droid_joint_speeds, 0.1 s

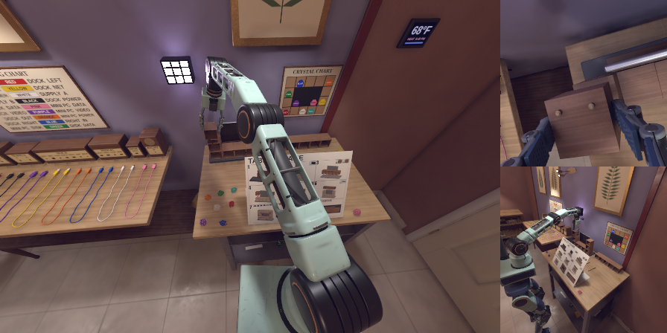R joints -20 64 14 29 -1 76 17, 688 349 228, 10 26 -96, 16 -96 -24, 69. Torso joints 422. Base. Camera -1 137 706, 67 2 -74, 3 -100 0

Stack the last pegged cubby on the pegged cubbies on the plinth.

[-0.01, 0.01, -0.03, 0.10, -0.03, -0.13, 0.00, 0.59, -0.001, 0.000, 0.000, 0.00]
